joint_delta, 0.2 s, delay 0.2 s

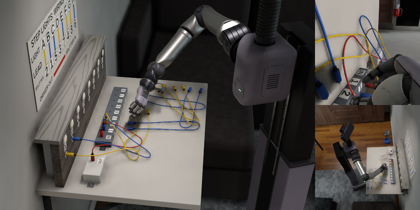R joints 162 92 -20 111 -32 -10 -133, 434 -281 68, 62 -10 -78, 23 97 5, 15, tips 12 20 104, 13 59 105, 5 37 62, -9 34 55. Torso joints 832. Base. Camera 782 1289 1213, -23 -79 -57, -96 27 2

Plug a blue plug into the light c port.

R494582515457342466588499t500500500i499500500m500499500r500500500 T499 B500500500
